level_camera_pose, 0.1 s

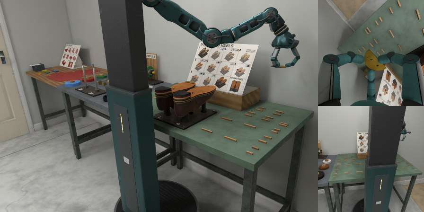R 559 270 1143, 0 100 0, -90 0 43, 36, tips 0 -26 136, 23 13 136, -22 13 137. Base. Camera 553, -2 35 94, 100 6 0
R640568536500600500410500543036t500500500i500500500m500500500 B500500500

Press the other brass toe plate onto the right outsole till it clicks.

R629567544499600500410499543020t500502499i495497498m504498498
